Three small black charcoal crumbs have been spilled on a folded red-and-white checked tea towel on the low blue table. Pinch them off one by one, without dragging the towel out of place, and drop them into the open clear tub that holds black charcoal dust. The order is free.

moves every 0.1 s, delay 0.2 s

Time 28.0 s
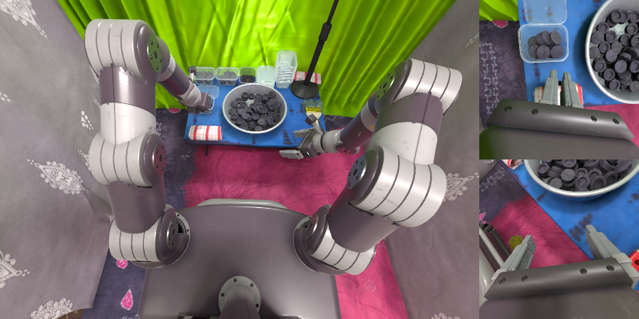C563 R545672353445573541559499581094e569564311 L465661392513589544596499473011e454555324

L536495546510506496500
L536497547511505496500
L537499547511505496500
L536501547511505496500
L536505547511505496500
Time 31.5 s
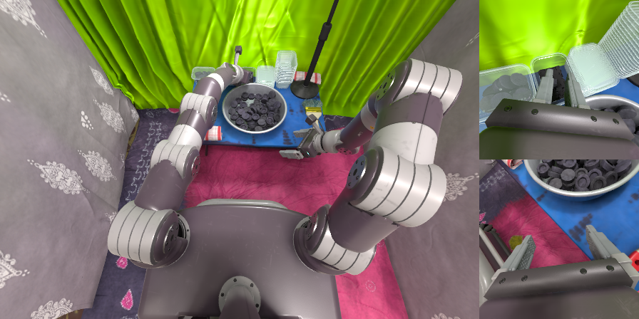C563 R546673354445573540558499582094e570565313 L509671448538560570588500452024e472614344

hold
L497483492496500502536
L494467483493500504500
L492460474492500505500
L491466468490500506500
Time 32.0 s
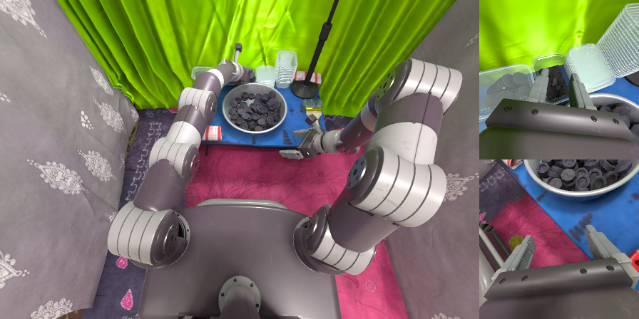C563 R546673354445573540558499582094e570565312 L508666446537563568588500452054e472609344

L489470464490500506500
L488475463490500505500
L491481469492500504500
L493488478494500503500
L496495487
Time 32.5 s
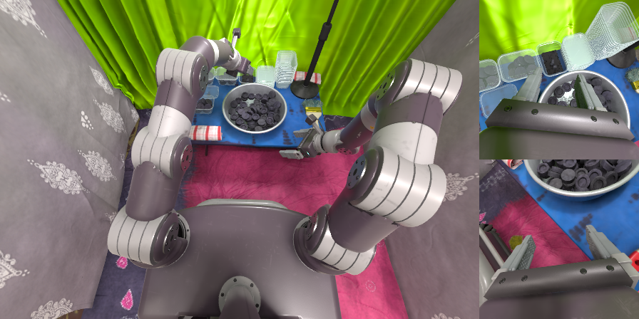C563 R546673354445573540558499582094e570565313 L503650430531576557588500453060e471577337

hold
hold
hold
hold
hold
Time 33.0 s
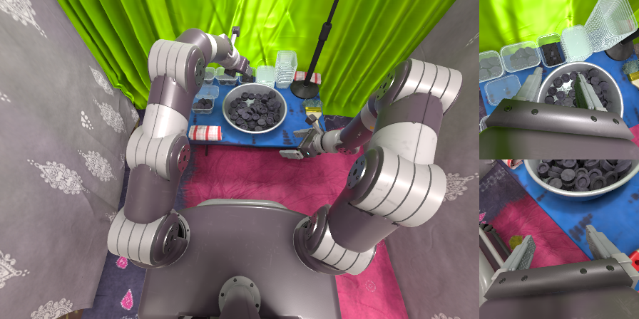C563 R546673354445573540558499582094e570565313 L502648425529579554588500453060e471571334

hold
hold
hold
hold
hold
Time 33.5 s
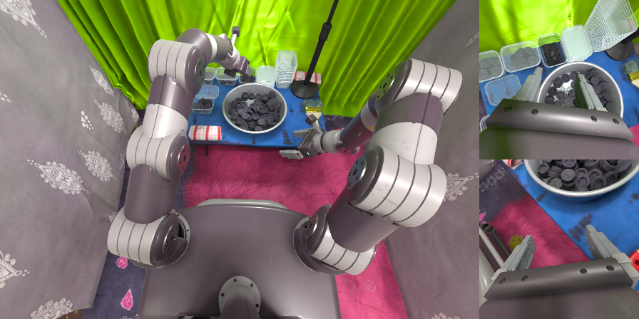C563 R546673354445573540558499582094e570565313 L502648425529579554588500453060e471571334

hold
hold
hold
hold
hold
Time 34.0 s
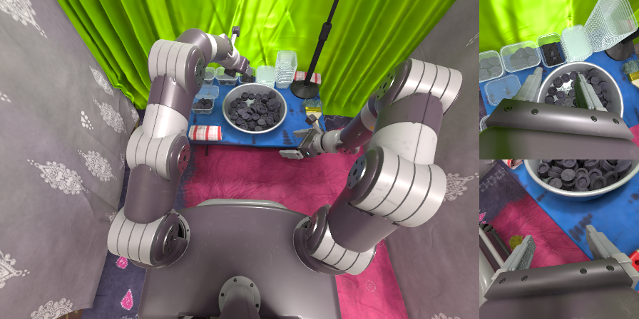C563 R546673354445573540558499582094e570565313 L502648425529579554588500453060e471571334

hold
hold
hold
hold
hold
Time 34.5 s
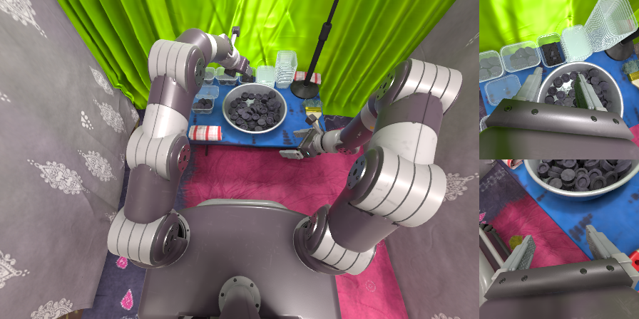C563 R546673354445573540558499582094e570565313 L502648425529579554588500453060e471571334

done
